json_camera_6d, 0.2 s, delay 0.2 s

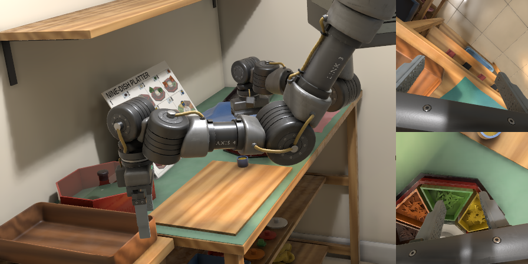R 169 11 1917, 10 94 32, -98 16 -15, 53. L -103 172 1235, 10 94 31, 2 31 -95, 110. Base. Camera 695, -10 -94 -31
{"right": {"position": [0.169, 0.011, 1.917], "rotation": [0.193, 0.295, -0.936, -0.976, 0.158, -0.151], "gripper": 0.053}, "left": {"position": [-0.103, 0.172, 1.235], "rotation": [0.994, -0.104, -0.011, 0.023, 0.312, -0.950], "gripper": 0.110}, "base": [0.000, 0.000, 0.000]}

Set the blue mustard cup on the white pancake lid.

{"right": {"position": [0.136, 0.043, 1.841], "rotation": [0.184, 0.289, -0.939, -0.978, 0.152, -0.145], "gripper": 0.050}, "left": {"position": [-0.103, 0.172, 1.235], "rotation": [0.995, -0.104, -0.010, 0.023, 0.312, -0.950], "gripper": 0.110}, "base": [0.000, 0.000, 0.000]}
